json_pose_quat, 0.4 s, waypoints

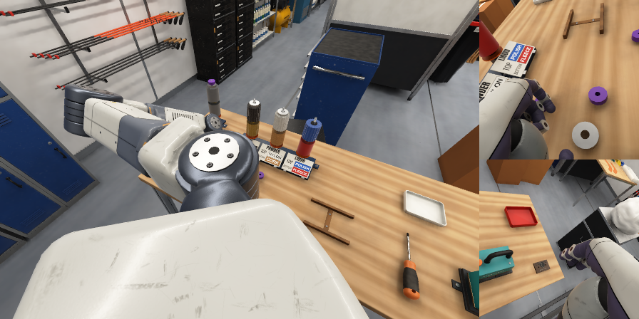R 610 -134 455, 0 0 -100, 100 0 0, 96, tips 15 -12 123, 21 106 124, 4 106 125, -13 107 122, -28 104 102. L 152 505 47, -5 -31 -95, -98 18 -1, 33, tips 16 -14 109, 15 -80 110, 6 -43 74, -10 -40 66, -21 -39 59. Base. Head 79 49. Camera 64 76 649, 13 64 -76, 98 -20 0
{"right": {"position": [0.610, -0.134, 0.455], "rotation": [0.000, 0.707, 0.707, 0.000], "gripper": 0.096, "thumb": [0.015, -0.012, 0.123], "index": [0.021, 0.106, 0.124], "middle": [0.004, 0.106, 0.125], "ring": [-0.013, 0.107, 0.122], "little": [-0.028, 0.104, 0.102]}, "left": {"position": [0.152, 0.505, 0.047], "rotation": [0.119, 0.632, -0.759, 0.103], "gripper": 0.033, "thumb": [0.016, -0.014, 0.109], "index": [0.015, -0.080, 0.110], "middle": [0.006, -0.043, 0.074], "ring": [-0.010, -0.040, 0.066], "little": [-0.021, -0.039, 0.059]}, "base": [0.000, 0.000, 0.000], "head": [1.374, 0.862]}

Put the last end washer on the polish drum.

{"left": {"position": [0.145, 0.476, -0.003], "rotation": [0.119, 0.635, -0.757, 0.102], "gripper": 0.032, "index": [0.016, -0.081, 0.110]}, "head": [1.371, 0.862]}
